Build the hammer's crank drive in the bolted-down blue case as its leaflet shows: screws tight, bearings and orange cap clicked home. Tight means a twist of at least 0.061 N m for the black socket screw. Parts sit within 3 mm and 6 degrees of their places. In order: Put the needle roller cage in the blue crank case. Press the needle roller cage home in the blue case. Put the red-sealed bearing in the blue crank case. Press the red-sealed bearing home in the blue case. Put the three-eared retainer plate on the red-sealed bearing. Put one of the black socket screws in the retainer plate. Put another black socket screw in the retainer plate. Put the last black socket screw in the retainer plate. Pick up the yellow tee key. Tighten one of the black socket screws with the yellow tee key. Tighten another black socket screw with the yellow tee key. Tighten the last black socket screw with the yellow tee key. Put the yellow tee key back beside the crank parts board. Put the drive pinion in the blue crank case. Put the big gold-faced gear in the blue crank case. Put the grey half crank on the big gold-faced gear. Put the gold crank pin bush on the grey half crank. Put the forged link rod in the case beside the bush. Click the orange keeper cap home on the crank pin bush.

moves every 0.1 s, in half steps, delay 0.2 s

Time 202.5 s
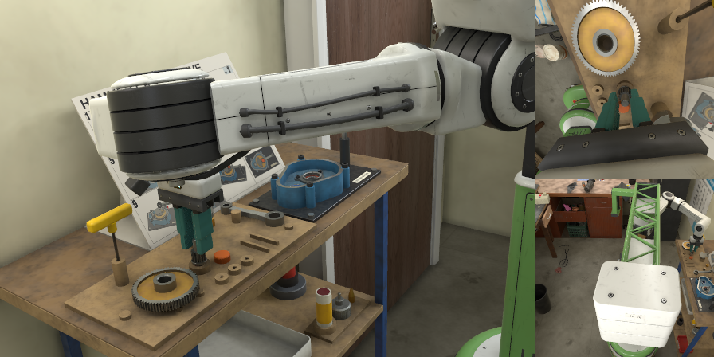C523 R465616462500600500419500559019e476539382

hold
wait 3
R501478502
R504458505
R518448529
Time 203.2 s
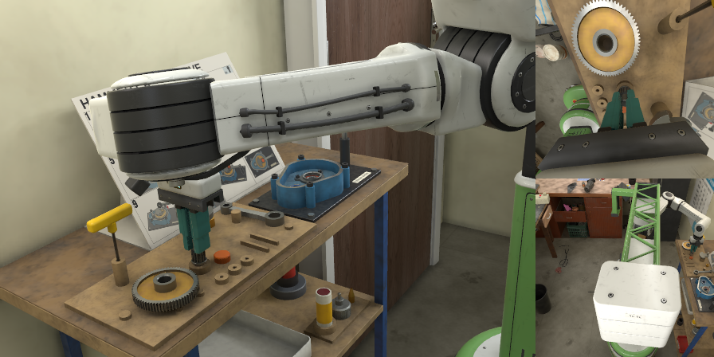C523 R465616462500600500419500559012e476539382

R538452556e484470549
R553466580e476476576
R559482588e475490585
R560492593e478496595
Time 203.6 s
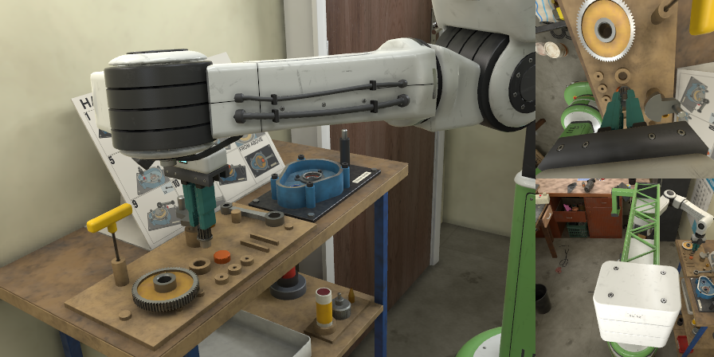C523 R469606468500600500419500559012e475534387

R561494594
R563494593
R561492591e495502605
R563492593e502494608
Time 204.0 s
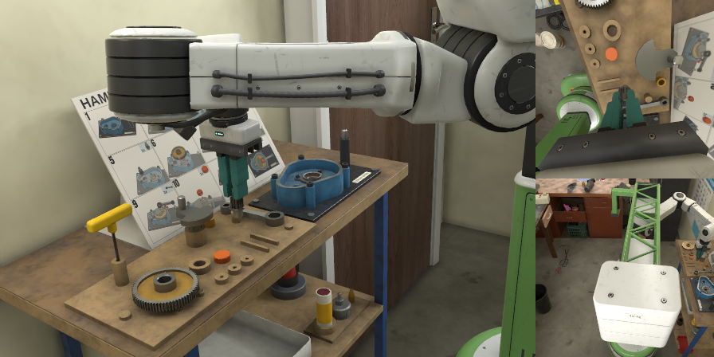C523 R482604488500600500419500559012e470532407

R561492594e506500604
R560494593e512506602
R559500588e520506602
R551514574e521512586
